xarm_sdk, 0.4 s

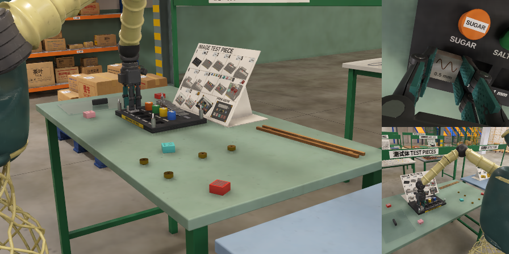R 709 235 49, 0 0 -100, -14 -99 0, 37. Base. Camera -268 -1333 466, 61 75 -27, 77 -64 -3
arm.set_servo_cartesian([708.5, 234.9, 49.1, -179.9, 0.3, -8.3])
arm.set_gripper_position(281)
base.move(0.0, 0.0, 0.0)

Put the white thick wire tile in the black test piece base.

arm.set_servo_cartesian([708.6, 235.0, 39.3, -179.9, 0.2, -8.3])
arm.set_gripper_position(0)
base.move(0.1, 0.0, 0.0)
